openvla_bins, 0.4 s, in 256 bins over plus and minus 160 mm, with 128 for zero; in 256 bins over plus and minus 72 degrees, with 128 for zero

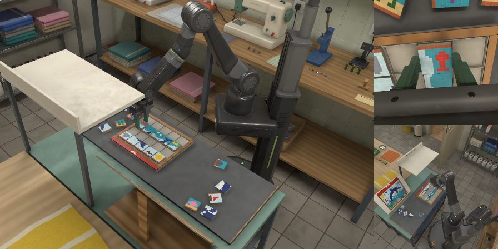R -213 -9 1623, -6 77 64, 64 -46 61, 47. Base. Camera 1081, 6 -77 -63

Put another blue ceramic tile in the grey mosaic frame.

128 131 130 128 128 128 144 128 128 128
